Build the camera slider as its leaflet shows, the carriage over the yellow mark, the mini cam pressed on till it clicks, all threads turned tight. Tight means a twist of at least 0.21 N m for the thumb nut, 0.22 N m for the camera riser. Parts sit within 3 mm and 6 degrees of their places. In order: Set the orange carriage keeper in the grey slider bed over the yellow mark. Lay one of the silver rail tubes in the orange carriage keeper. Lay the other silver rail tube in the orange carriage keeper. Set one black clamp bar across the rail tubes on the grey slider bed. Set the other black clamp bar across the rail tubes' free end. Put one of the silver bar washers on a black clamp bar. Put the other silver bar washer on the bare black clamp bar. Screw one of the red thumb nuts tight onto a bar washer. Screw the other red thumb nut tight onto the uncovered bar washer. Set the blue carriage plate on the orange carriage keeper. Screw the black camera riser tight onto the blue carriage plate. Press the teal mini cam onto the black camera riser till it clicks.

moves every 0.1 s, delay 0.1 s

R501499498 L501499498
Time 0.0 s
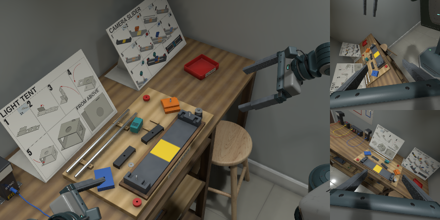C544 R556698475430565530519477595128e681687455 L469709382541562567555541427128e442728279

B505500500
B517500500
B532500500
L495502501 B543500500
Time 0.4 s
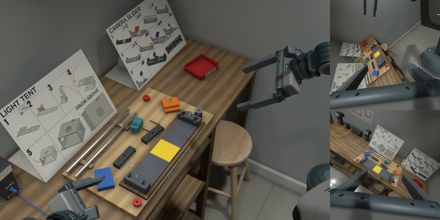C544 R554698476430565530520477595128e679687456 L467708383541562567555542428128e440728280

B549500499
B546500499
R502498498 B537500500
B521500500
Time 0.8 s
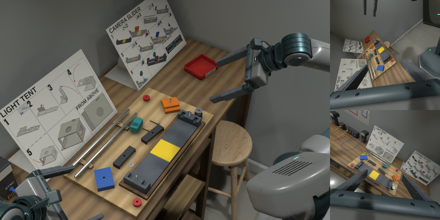C544 R534699485431566530519477596128e662687464 L447710393542562566555541427128e423728288

hold
hold
hold
hold
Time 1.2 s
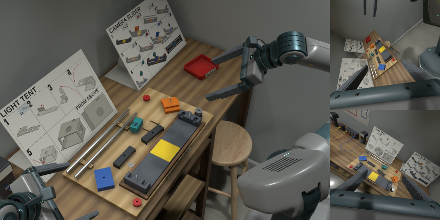C544 R533698486430565530520477595128e658687465 L447708393541562567555541427128e418728290

hold
hold
hold
hold
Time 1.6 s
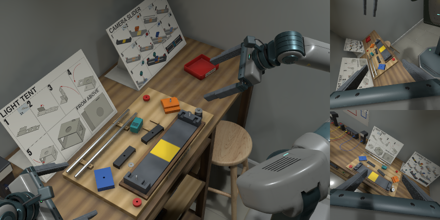C544 R532699486430565530519477595128e657687466 L445709394541562566555541427128e418728291

hold
hold
hold
hold
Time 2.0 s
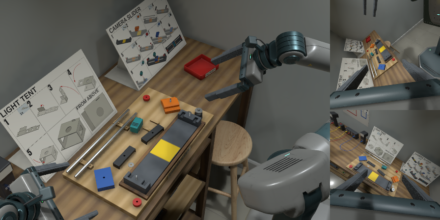C544 R532698486430565530520477595128e658687466 L445709394541562566555541427128e418728290

hold
R500503503499501500500
R498510508498503499478
R495523517495507498500
R491534524491511496500
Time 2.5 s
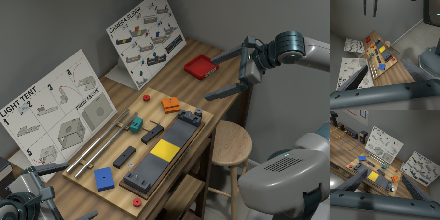C544 R532699487431566530520478595123e657687466 L446709394541562566555541427128e418728291

R487546531488515495500
R485554535486519494500
R484559537486521494500
R484560538486523494500
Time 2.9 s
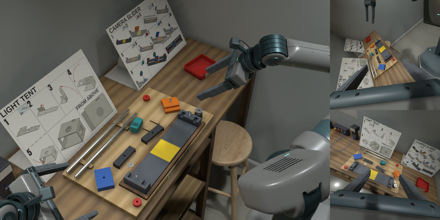C544 R528713497439573531533488594106e652685472 L445709394541562566555541427128e418728291

R484559539487523494500
R483559539488524494500
R483558540489524494500
R482558540490524494500
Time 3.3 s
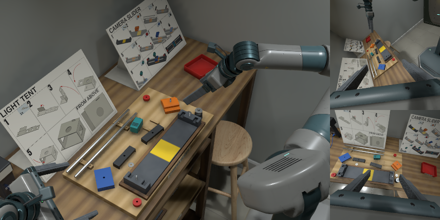C544 R522733510452582532556500583106e639686484 L445709394541562566555541427128e418728290

R482557541491525494500
R481556542491525494500
R481555543492526494500
R480552544493526494500
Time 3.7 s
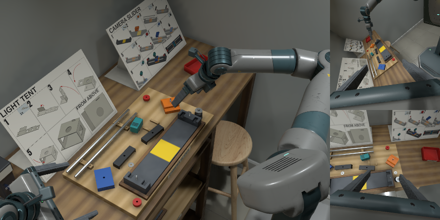C544 R516752524467589533576504565106e623697495 L445709394541562566555541427128e418728290

R479549546494526494500
R478544547496525494500e437545517
R481532541497521495500e445536512
R485518531499516496500e456523508
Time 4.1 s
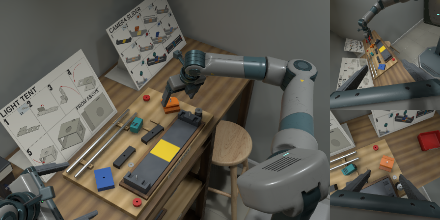C544 R509769539483593532592503540106e605712502 L445709394541562566555541427128e418728290

R492506517e474513504
R496500507501504499500
hold
R500498500
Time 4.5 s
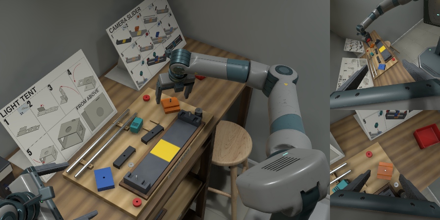C544 R505775547491594532596500527106e594717504 L445709394541562566555541427128e418728290

hold
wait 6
R501497498
hold
hold
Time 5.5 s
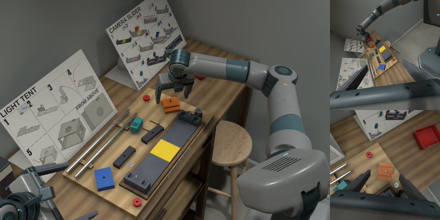C544 R505774547491594533596500526106e594717504 L445709394541562566555541427128e418728290

hold
hold
R500508502500500500480
R499518506
R499527509500501500500
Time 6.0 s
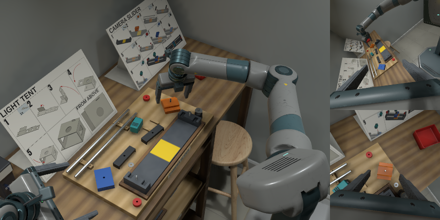C544 R505774547491594533596500526094e594717504 L445709394541562566555541427128e418728290

R498528510
R498522507
R499515505500500500500
R500509502
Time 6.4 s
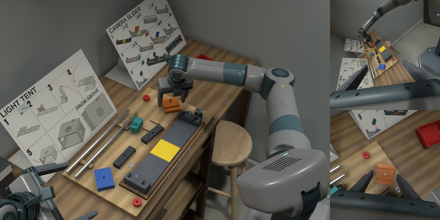C544 R505784551491594533597500526086e592720504 L445709394541562566555541427128e418728290

R500505501
R500502500
hold
hold
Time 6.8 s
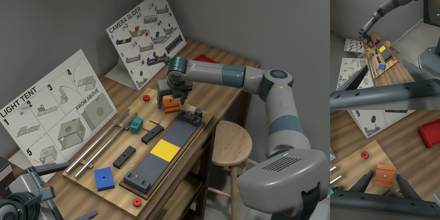C544 R504786552492594532597500526086e592721504 L445709394541562566555541427128e418728290

R500498499500500500460
R500498499500500500460
R500498499500500500460
R501498499500500500490
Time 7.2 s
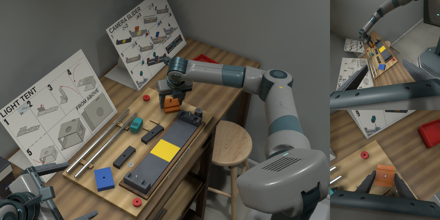C544 R504786552491594532597500526064e592721504 L445709394541562566555541427128e418728290

R501498499500500500490
R501498498500500500490
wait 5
R500491499
R500483498501499500500
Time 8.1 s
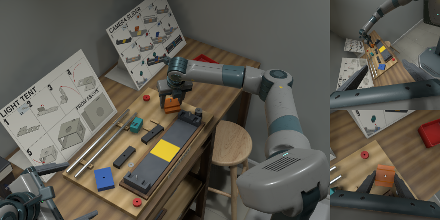C544 R504786552492594532597500526063e592721504 L445709394541562566555541427128e418728290

R499470493501495500500
R499461484500491500500
R497458469500486500500
R496460454500482500500
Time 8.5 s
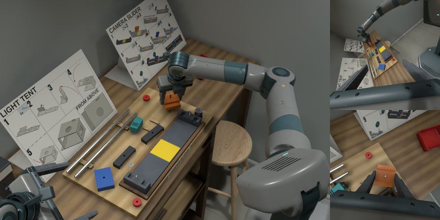C544 R504777549490594532595500532063e593719504 L445709394541562566555541427128e418728290

R494470441500479500500
R494479434499478500500
R493489430499478500500
R494495428499478500500
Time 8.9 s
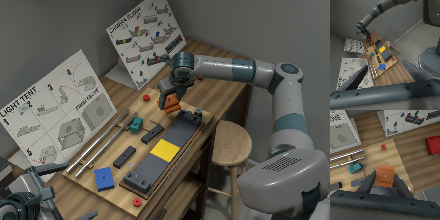C544 R502768531482594530585500552063e598715504 L445709394541562566555541427128e418728290

R494502427499478500500
R494506428499478500500
R494512428499478500500
R494516432499479500500
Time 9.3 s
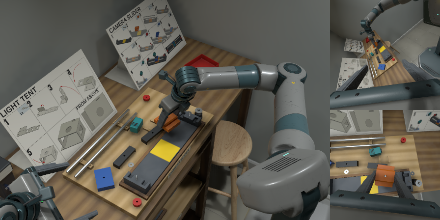C544 R500768508476594524570500572063e600714503 L445709394541562566555541427128e418728290

R496517444499482500500e493506501
R497515461499487500500
R498511478
R499508489
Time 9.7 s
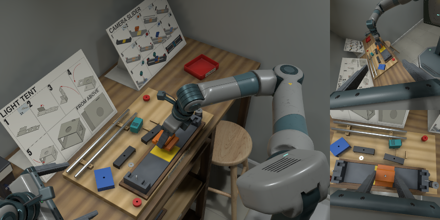C544 R498774491472594519555500584063e599716504 L445709394541562566555541427128e418728291

R500505496500499500500
hold
hold
hold
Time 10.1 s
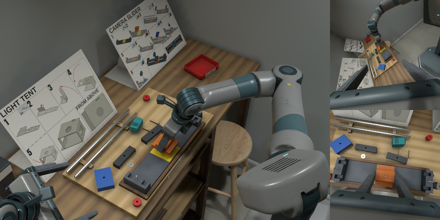C544 R498776490471594518553500585063e598717504 L445709394541562566555541427128e418728291

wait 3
R501500499
R501502499
R501506499
R501510499
R500512499
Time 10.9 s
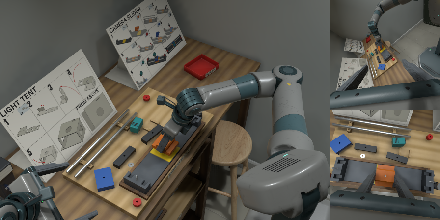C544 R498777490471594518553500585063e598717504 L445709394541562566555541427128e418728291

R500513499
R500510499
R501508499
hold
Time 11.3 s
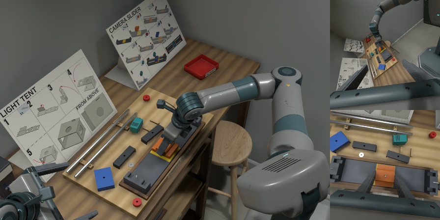C544 R498782490472594518553500585063e598718503 L445709394541562566555541427128e418728291

R500502498
hold
hold
hold
R500500499500500501522
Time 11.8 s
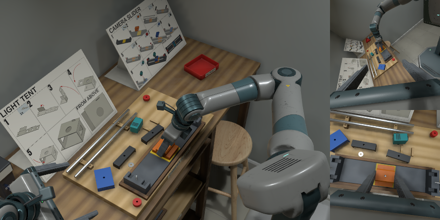C544 R498783490472594518553500585063e598719503 L445709394541562566555541427128e418728291

hold
hold
hold
hold
hold
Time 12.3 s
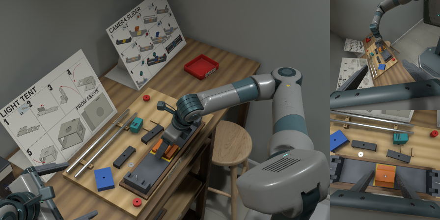C544 R498783490471594518553500585085e599718503 L445709394541562566555541427128e418728291

R503492497
R505484496
R508469494500501500500
R505460495499505500500
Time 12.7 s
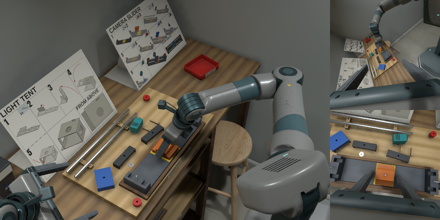C544 R499780489471594518553500585085e599718503 L445709394541562566555541427128e418728291

R487462504494520503500
R465473515489538507500
R447489524484551510500
R440500527483557511475
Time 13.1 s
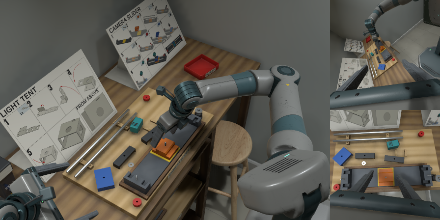C544 R494769491471594518573509568085e595717504 L446709393541562567555541427128e418728291

R438507529483559511500
R438510528483559512500e440528496
R438512529483559512500e440526493
R440513528484557512500e442524490
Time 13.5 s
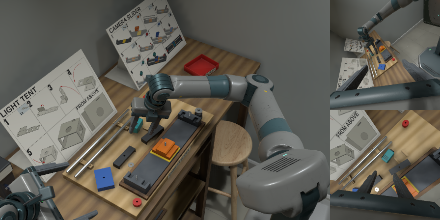C544 R473772501472594517596528505060e576727504 L445709394541562566555541427128e418728291

R451512523487547509500e451520490
R465509516491535507500
R481504509496520504500
hold
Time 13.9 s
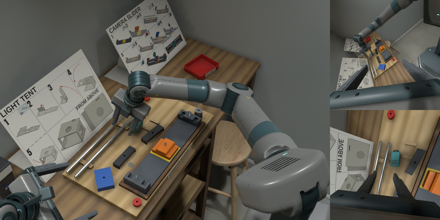C544 R458776508472595517582533453060e560733502 L445709394541562566555541427128e418728290

hold
R500499500
hold
hold
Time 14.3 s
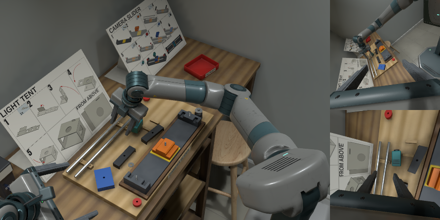C544 R456776509472594518580534450060e558734501 L445709394541562566555541427128e418728290

hold
hold
R499505500500500500466
R496513502
R494520503
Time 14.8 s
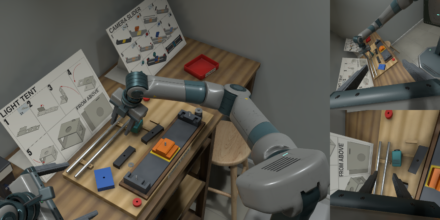C544 R456777509472594518580534450040e558734501 L445709394541562566555541427128e418728290

R494521504500500501500
R495518503
R497513502
R497508500
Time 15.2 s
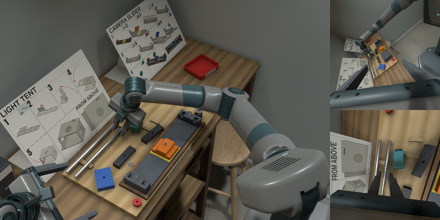C544 R454784511471594518579534449026e557737500 L445709394541562566555541427128e418728290

R498505500
hold
hold
hold
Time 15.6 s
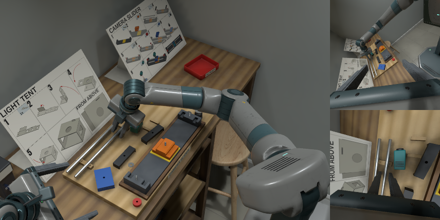C544 R453786511471594518579534450026e557738500 L445709394541562566555541427128e418728290

R501499499500500500474
hold
hold
hold
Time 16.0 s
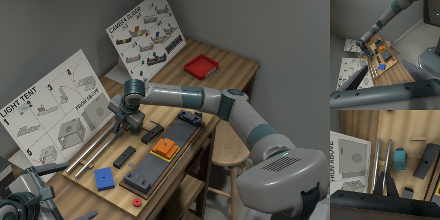C544 R453786511471594518579534450010e557738500 L445709394541562566555541427128e418728290

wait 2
R501491499
R503482499
R515471498
R529466496
R547467493
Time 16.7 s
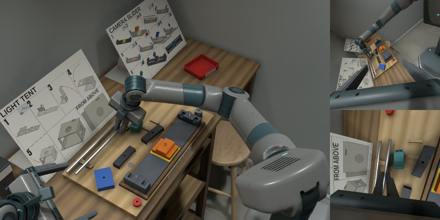C544 R455781511471594518579534449010e557737500 L445709394541562566555541427128e418728290

R560472492
R569479491
R573485491
R575491491
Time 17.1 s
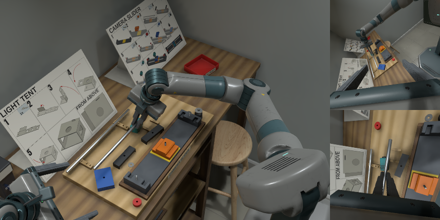C544 R474772509470594519579535450010e574731504 L446709394541562566555541427128e418728290

R572495491
R560498492
R543500494
R525502496
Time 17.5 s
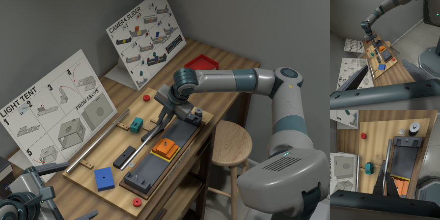C544 R497771507471594519579535450010e598719503 L446709394541562566555541427128e418728290

R511504497
hold
R501502499
R501501499
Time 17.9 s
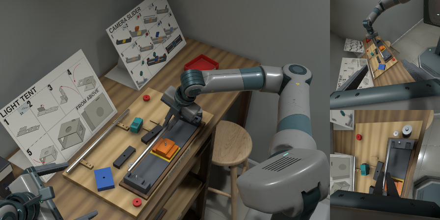C544 R500772506471594518579534450010e605715502 L445709394541562566555541427128e418728290

R501500499
hold
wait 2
R500503498499500500500
R499508497498500501500
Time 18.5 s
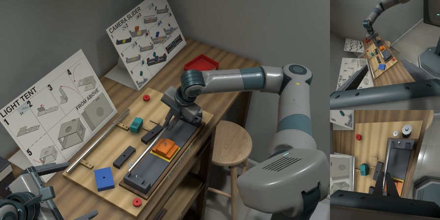C544 R501772506471594518579534449010e605715502 L445709394541562566555541427128e418728290

R499513497
R500514498
R501513499499500501500
R501510499
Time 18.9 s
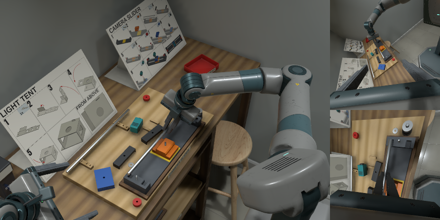C544 R500777506471594516579534449010e605715502 L445709394541562566555541427128e418728290

R501507500
R502505501
R502504501
R502503500501500500500
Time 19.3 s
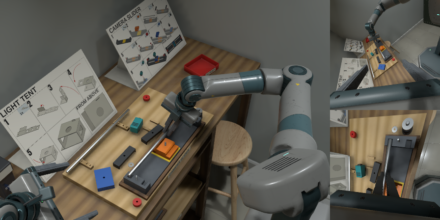C544 R501780506470594515579534449010e606715502 L445709394541562566555541427128e418728290

R501502499502500499500
R500502499
R500503498502500499500
hold
